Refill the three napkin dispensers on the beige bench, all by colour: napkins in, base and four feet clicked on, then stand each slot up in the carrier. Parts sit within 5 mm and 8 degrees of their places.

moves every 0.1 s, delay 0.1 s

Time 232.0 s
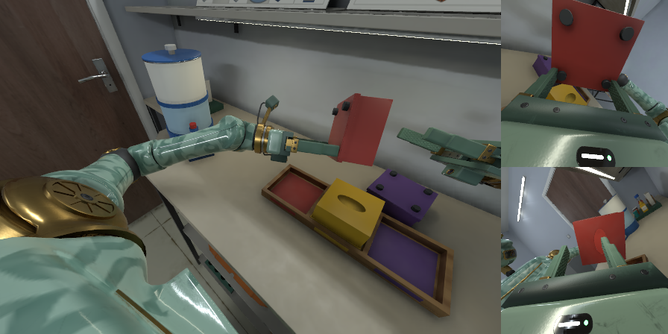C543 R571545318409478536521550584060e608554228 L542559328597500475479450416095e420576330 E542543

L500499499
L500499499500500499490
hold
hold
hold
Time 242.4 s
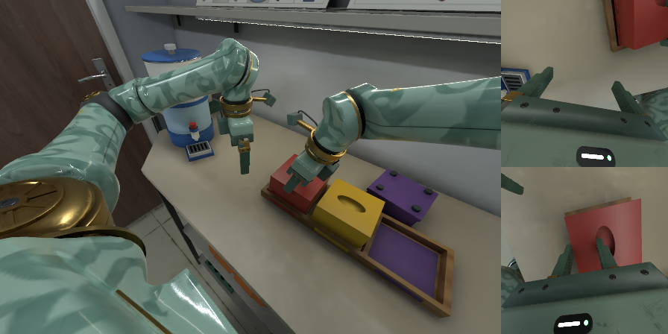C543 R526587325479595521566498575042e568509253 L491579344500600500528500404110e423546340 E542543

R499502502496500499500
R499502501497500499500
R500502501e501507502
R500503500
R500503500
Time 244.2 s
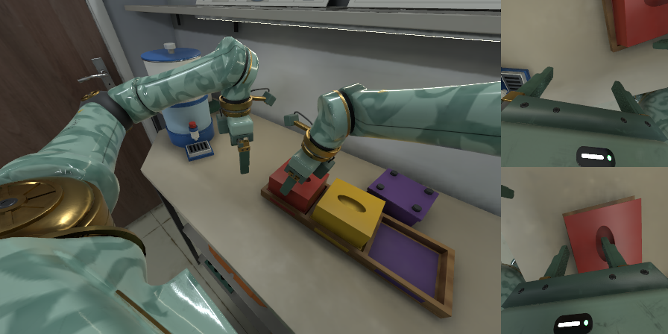C543 R526589327479597516566502575060e566513256 L491578344500600500528500404110e423546340 E542543

R500498499
R503487496499500500500
R506475493500500501503
R511474489505500506500
R514480485510500511500 L500499499
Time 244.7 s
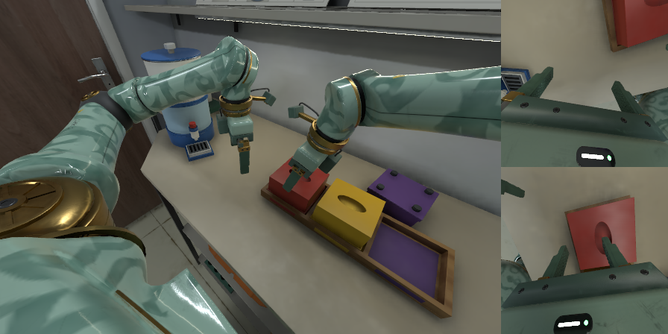C543 R528582325478596516566502575063e567510254 L491578344500600500528500404110e423546340 E542543

R516484482512500514500
R515484481513500515500 L504499498
R514483482513501515500 L521500494501498499500
R515483482513501515500 L542501488501495497500
R517483482513500515500 L554502485502494497500
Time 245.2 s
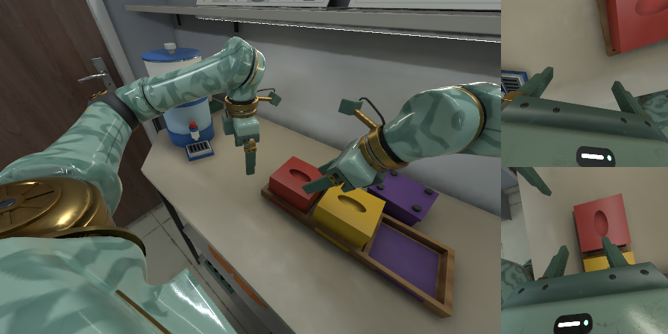C543 R535573316456582537566501575063e591508237 L497578343501600501530500404110e426546341 E542543

R517484481513500515500 L555502485502494496500
R516483481513500514500 L554502485502494496500
R515483481513500514500 L554502485502494496500e552506503
R516482481513500515500 L555501485502494495500e552507499
R516482481513500515500 L555502485502494495500e551506495
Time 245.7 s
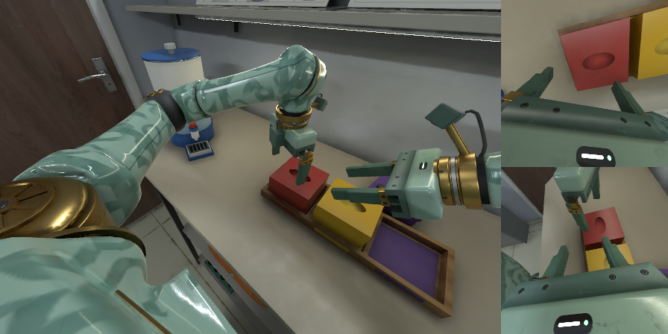C543 R544564307438557554566500575063e611519217 L525580335507600504540501408110e452547346 E542543

R516481481513500515500 L555502485503493495500e550503492
R516482480513499515500 L554502485503493496500e550504489
R517482480513499515500 L555501486502494495500
R517481480513500515500 L555501486502494495500
R516481480513500515500 L555501486502494495500
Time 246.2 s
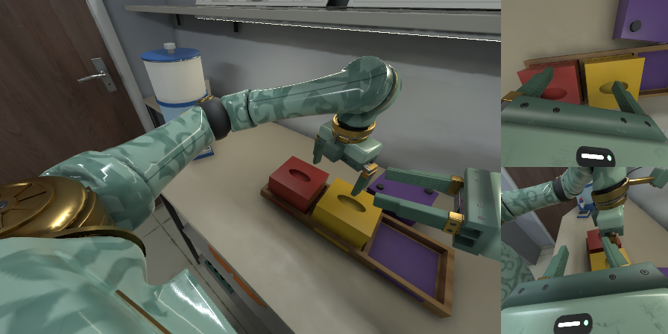C543 R553555297427525564566500575063e620541197 L554581328513599509550501414110e478549341 E542543

R517481479514500516500 L554501485503494495500
R518481479514500516500 L555501486503494495500e545504471
R518480479514500515500 L554501486503494495500
R518480479514500515500 L548501488502495496500
R519480479514500516500e488530480 L538500490502496496500
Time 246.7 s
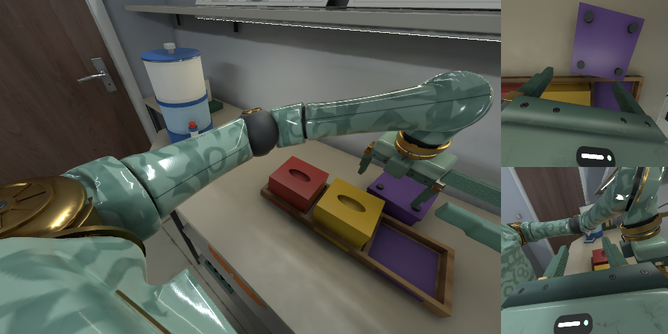C543 R562545286426491567567500574063e618561181 L582582321518597514560501420110e502550327 E542543

R519480478514499516500 L522500495501497497500
R518481480513500515500 L508500499
R511488487509500510500
hold
hold
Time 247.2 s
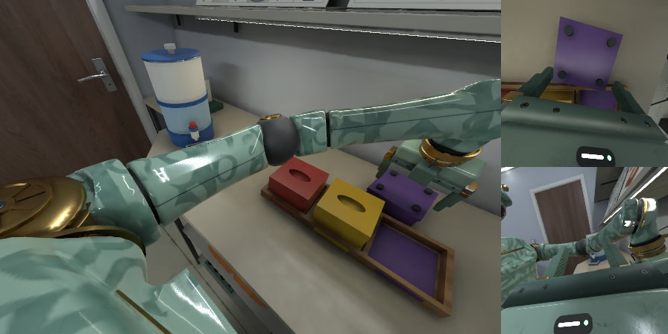C543 R570538277431463563568500574063e612574172 L590582319520597516562500422110e510549320 E542543

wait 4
R499500500
hold
hold
hold
L498506501500501500500
L497513502
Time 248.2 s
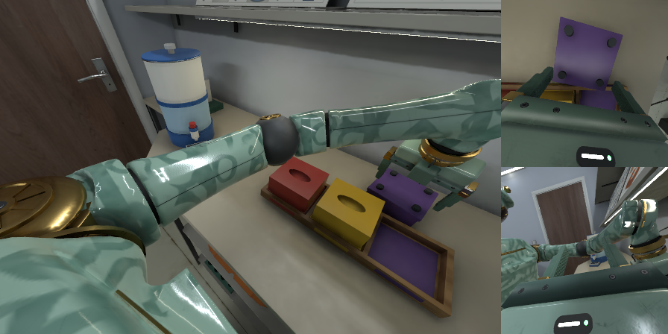C543 R570538277431462562567500574063e612575173 L590582319520597516562500422110e510549320 E542543

L498516501
L499513500
L500508499
hold
hold
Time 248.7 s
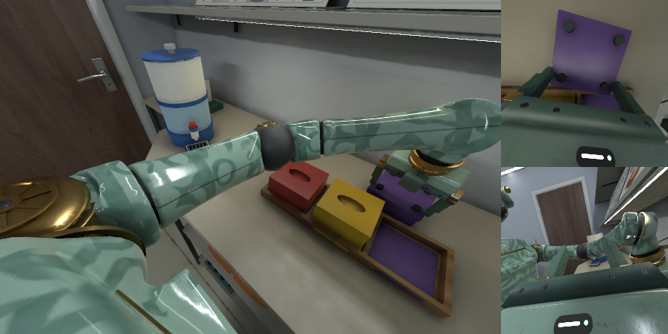C543 R570538277431462562567500574063e612575173 L589589320520597516562500421110e509553320 E542543

hold
L499501500500500500482
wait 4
L500501500500500500506
hold
hold
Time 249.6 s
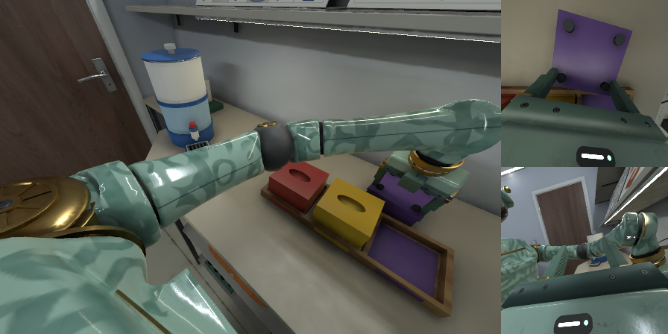C543 R570538277431462562567500574063e612575173 L589589320520597516562500421096e509553320 E542543

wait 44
R505500483 L499490500500500500490
R511500466 L498478499
R514499455 L493461496
R513499455 L484452492500500499500
R512499456e491467455 L474453488498500498500
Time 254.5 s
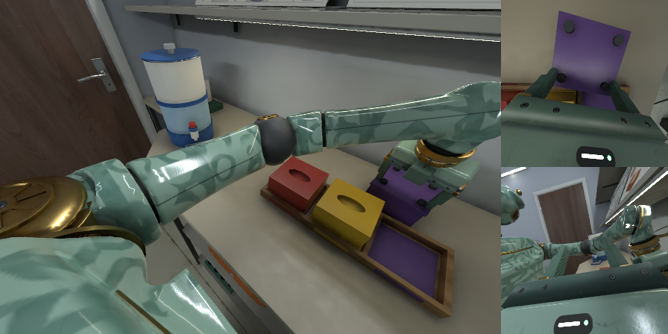C543 R574538266432463563567500574063e610571161 L588581319520597516562500421096e509548321 E542543

R512500457e490457457 L468461485495499496500
R511499461e491450466 L466470481490498492500
R509499468 L466475478487498489500
R504498481 L465481475485498488500e465510523
R501499492 L466484473484498487500e467515519
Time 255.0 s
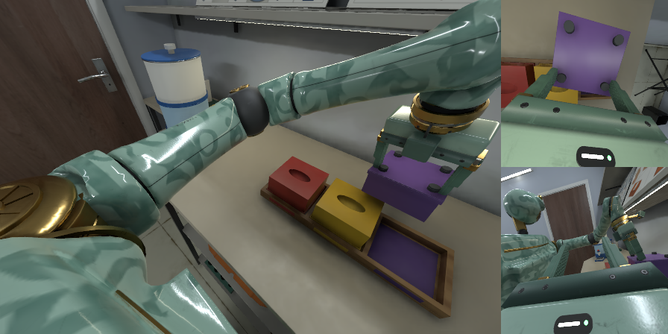C543 R580538246431463563567500574063e606548141 L574562311531595505562484423096e496541333 E542543

R500499498 L469488469484497487500e469519516
L472491464485497487500e475521511
L478492459485498487500
L484490456485498486500
L491486455484498486500
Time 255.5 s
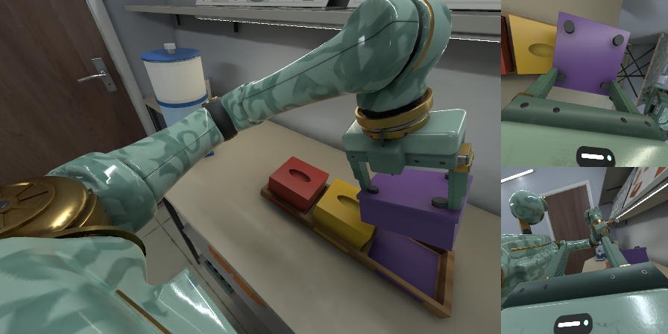C543 R581538244431463562567500574063e605545140 L559556294553583484558451435096e482550339 E542543

L496481456484498486500e508518493
L501475458485498487500e515514491
L504470461485498487500e519510489
L505464466485498486500e519506489
L505460472485498486500e518504489
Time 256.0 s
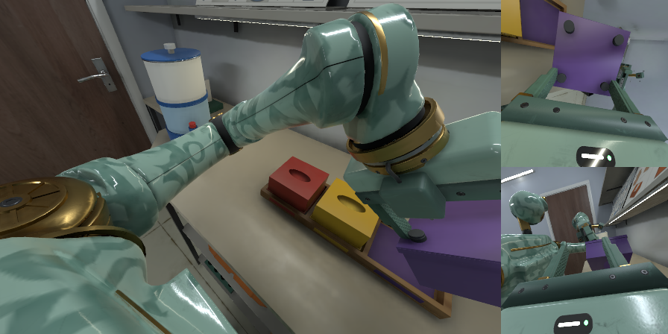C543 R581538244431463562567500574063e605545140 L558546272572562467545423454096e487557336 E542543

L504457480486498486500e515502490
L503459487487498488500e512501492
L501474494492498492500
L500490498
hold
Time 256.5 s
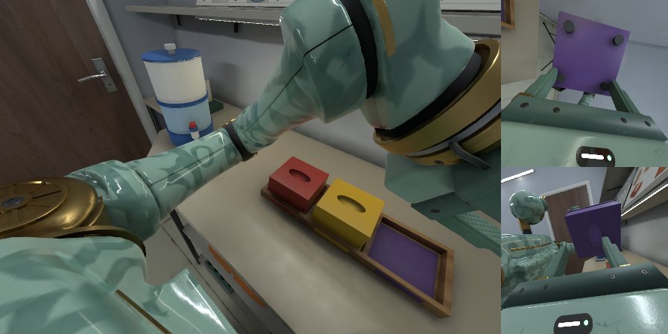C543 R581538244431463562567500574063e605545140 L560527263583537459529408474096e494558332 E542543

hold
hold
hold
hold
hold
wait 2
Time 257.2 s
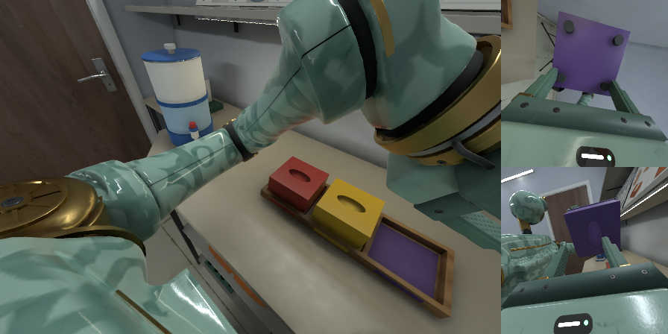C543 R581538244431463562567500574063e605545140 L560527263584537460528407475096e494558332 E542543

hold
hold
R489496505500502500500
R478493510499504501500
R473491512499504501500
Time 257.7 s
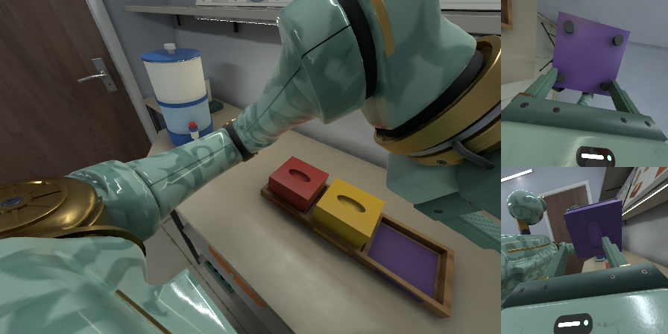C543 R578537246432463563568500573063e605545140 L560527263584537460528407475096e494558332 E542543

R474491512499504501500
R479491513499503500500
R485492512499501500500
R492495508
hold
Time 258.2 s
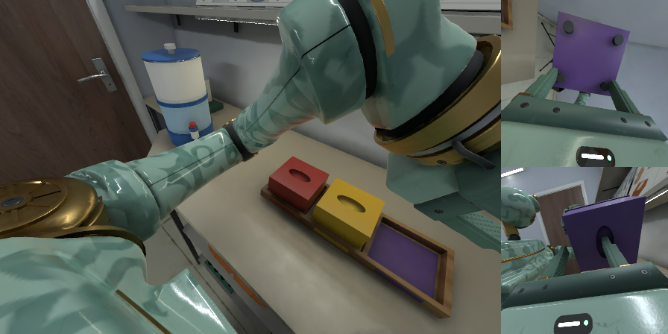C543 R568533252436463567571502570063e606551142 L560527263584537460528407475096e494558332 E542543

R499499500
R499499499500500500474
hold
hold
hold
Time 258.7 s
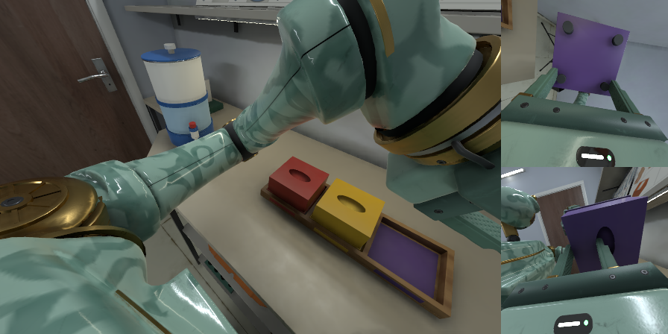C543 R567533252436463567571503570042e606553143 L560527263584537460528407475096e494558332 E542543

hold
R500500500500500500492
hold
hold
R499499500
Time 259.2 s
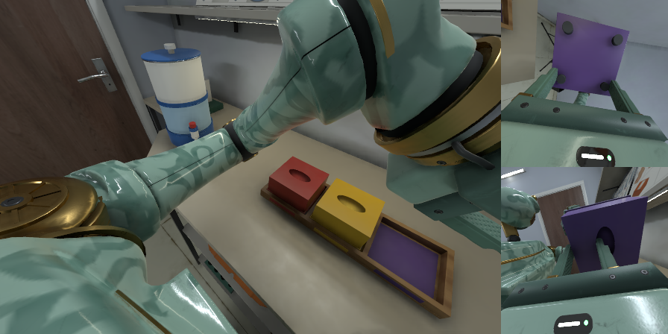C543 R568533252435463567571503570042e606553143 L560527263584537460528407474096e494558332 E542543

hold
hold
hold
hold
L499499500499501500515
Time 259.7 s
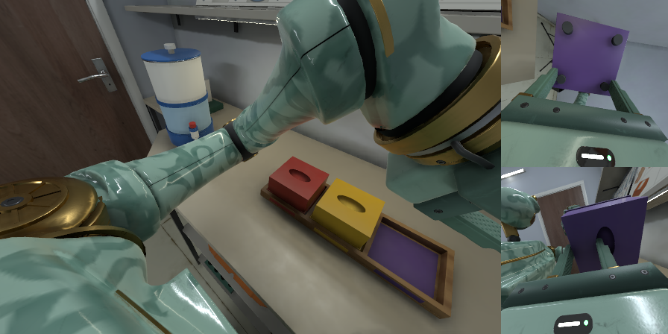C543 R567533252435463567571503570042e606553143 L560527263584537460528407474096e494558332 E542543

hold
hold
hold
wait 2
R504502495 L490494510
R508505492500500499500 L480490521501500501500
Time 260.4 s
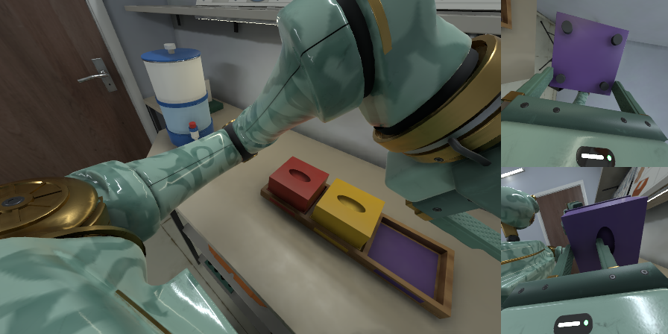C543 R567533252436463567571503570042e606553143 L560527263584536459528407475110e494558332 E542543

R506508497495500494500 L477501527505503504500e472496516
R503509505490499489500 L480518527510506509500e473500513
R503511509488499486500 L484527526512508512500
R504511510488499486500 L484528526513509512500
R503511510488499486500 L483528527512509512500
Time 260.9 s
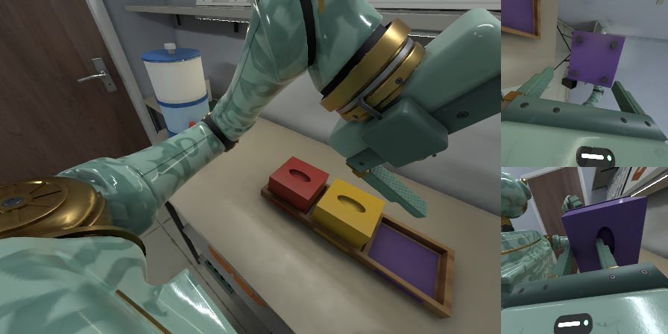C543 R570538252431480570571502571042e606548142 L550531275576549458535414463110e480557339 E542543

R503511510487499486500 L482527527512508512500
R504512510487500486500 L483527527513508512500e481495506
R504512509487500486500 L483527527513508512500e484495505
R505512508488500486500 L482527527513508512500e483495505
R505511509488499486500 L482526527513508512500e484493504
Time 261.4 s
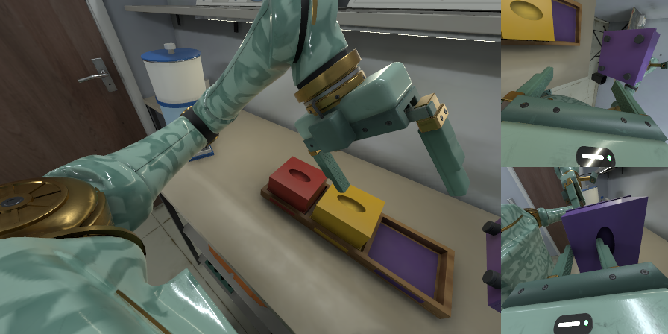C543 R573544257429515569570501571042e610552149 L542545289557572461543433439110e469555343 E542543

R505511508488499486500 L482525527513509512500
R505511508487500485500 L482526528512509512500
R506511508487500485500 L482526528512508512500
R505511508488499486500 L482526528513508512500
R506511507488499486500 L482525528513508512500
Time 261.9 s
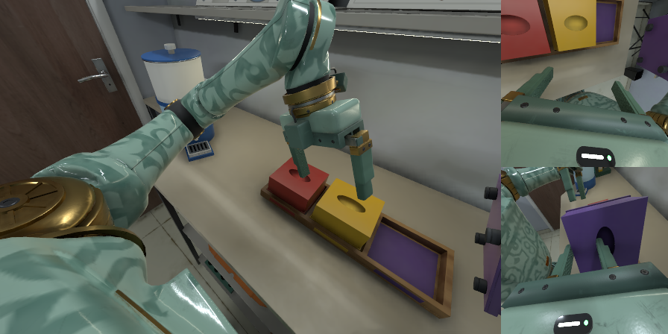C543 R576551262437548561569500572042e616552162 L532559304534590472544458421110e460552345 E542543

R506510507488499486500 L482525529513508512500e492497501
R506509507488499485500 L482524529513508512500e493496501
R506510507487499486500 L482524529513508512500e490490502
R507510506487500486500 L482523528512509511500e488485502
R507509506488499486500 L483521526511508510500e491489501
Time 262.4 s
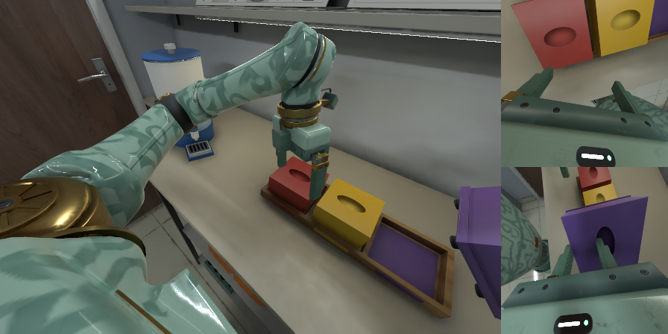C543 R579557266452575545568499573042e620547177 L523572319511599490537486408110e455548345 E542543

R507508506488499485500 L489513516507505507500
R507508506488499486500
R507508506488499486500
R507508506488499486500 L500499499
R507507506487499485500
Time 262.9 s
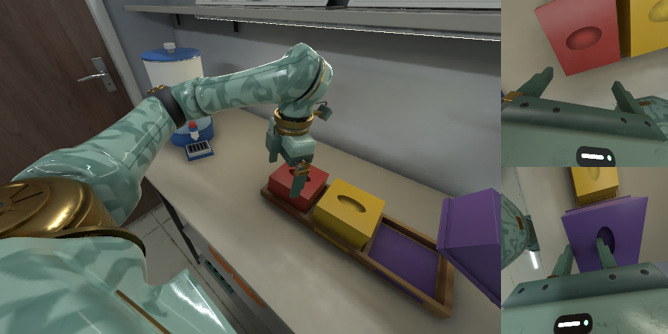C543 R583562269472593525567500574042e620537192 L518578326500600499530499405110e453545346 E542543

R507507506487499485500
R507507506488499486500
R507506505489500487500
R505503503493500491500
hold
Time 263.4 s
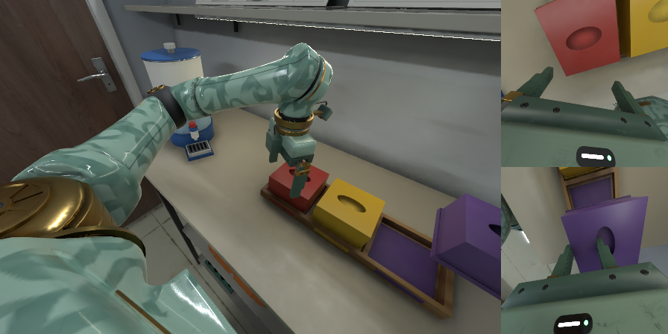C543 R588566272497600502566500575042e617526206 L518578326500600499531500405110e453545346 E542543

hold
hold
R499499499
R497501501
R486514508503500500500
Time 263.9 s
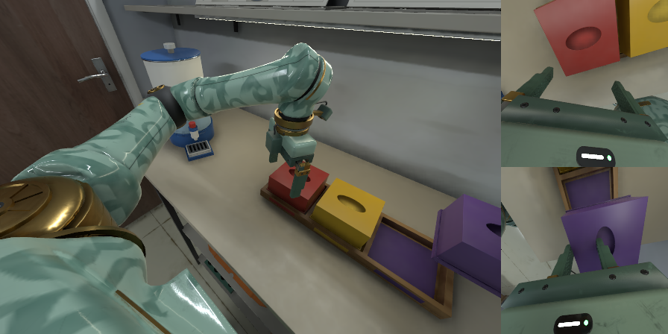C543 R588566272500600500566500575042e616525207 L518578326500600499531499405110e453545346 E542543

R475528516507499500500
R471532519508499501500
R474528517507500501500
R484523510
R494517504502500500500
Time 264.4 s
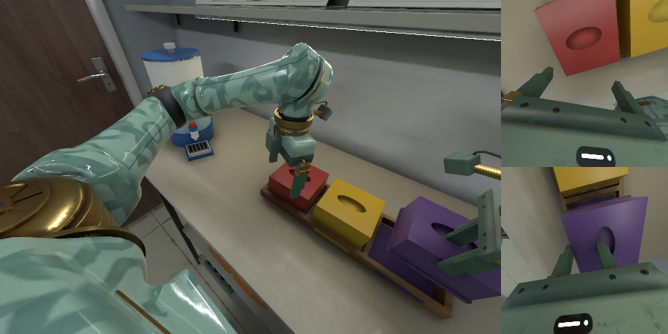C543 R578579279499600509565494575042e615534214 L518578326500600499531499405110e453545346 E542543

R499509501
hold
hold
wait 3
R501498499
hold
